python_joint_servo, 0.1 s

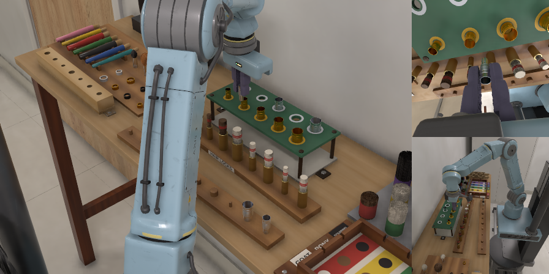R joints -33 22 2 92 -23 78 14, 468 284 138, 0 -1 -100, 0 -100 1, 11. Torso joints 404. Base. Camera -193 -477 765, 48 64 -60, 78 -63 -5
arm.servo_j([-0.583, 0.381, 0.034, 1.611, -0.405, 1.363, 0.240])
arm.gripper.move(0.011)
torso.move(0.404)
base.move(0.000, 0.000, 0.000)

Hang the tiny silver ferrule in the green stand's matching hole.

arm.servo_j([-0.596, 0.500, 0.036, 1.430, -0.434, 1.434, 0.227])
arm.gripper.move(0.007)
